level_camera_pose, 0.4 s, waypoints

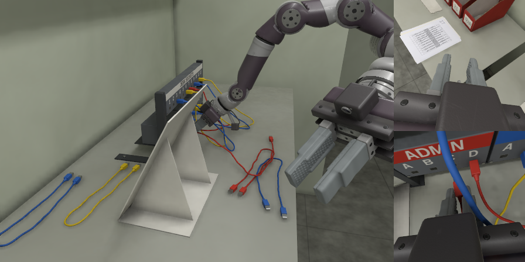R -15 473 1058, -69 70 18, 25 -1 97, 14. L 126 199 300, -70 53 -48, -56 1 83, 29. Base. Camera 563, 0 41 91, 100 1 0
R496618515431570518525499597014 L531550325430553452444501583029 B500500500

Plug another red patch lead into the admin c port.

R491619515431570518525499597000
